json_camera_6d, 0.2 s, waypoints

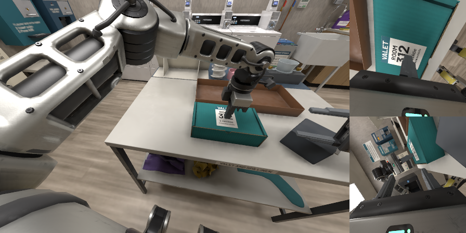R 386 20 335, -87 -19 45, 7 86 50, 70. L 202 -5 445, 1 67 74, -18 73 -66, 0. Base. Camera 395, 0 -72 -69
{"right": {"position": [0.386, 0.020, 0.335], "rotation": [0.481, -0.473, 0.738, 0.074, 0.861, 0.504], "gripper": 0.070}, "left": {"position": [0.202, -0.005, 0.445], "rotation": [0.984, 0.123, -0.127, -0.176, 0.728, -0.662], "gripper": 0.000}, "base": [0.000, 0.000, 0.000]}

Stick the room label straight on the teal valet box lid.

{"right": {"position": [0.385, 0.020, 0.335], "rotation": [0.477, -0.478, 0.738, 0.074, 0.858, 0.508], "gripper": 0.070}, "left": {"position": [0.198, 0.017, 0.436], "rotation": [0.984, 0.123, -0.127, -0.177, 0.728, -0.662], "gripper": 0.001}, "base": [0.000, 0.000, 0.000]}
